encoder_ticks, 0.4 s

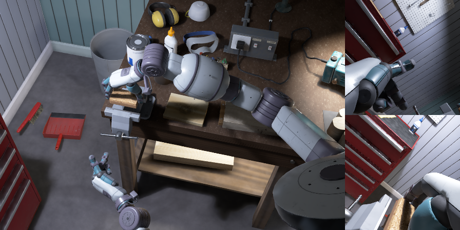R joints 95 26 -50 83 51 -78 5, 911 -81 158, 8 -11 -99, 83 56 0, 99, tips 22 0 154, 29 121 156, 6 119 154. L joints 40 21 -26 105 -33 -25 145, 811 85 32, 69 -72 0, -72 -69 1, 0, tips 81 -107 104, 24 -70 156, 8 -54 93. Torso joints 410. Camera 100 498 1298, 43 -45 -78, -69 -72 3
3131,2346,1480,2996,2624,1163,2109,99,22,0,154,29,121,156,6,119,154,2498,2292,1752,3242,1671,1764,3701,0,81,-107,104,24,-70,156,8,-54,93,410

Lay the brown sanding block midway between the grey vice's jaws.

3118,2348,1479,2996,2619,1175,2107,84,22,13,155,29,115,157,6,112,154,2499,2292,1752,3242,1671,1764,3701,0,34,-51,96,23,-71,156,8,-54,93,410
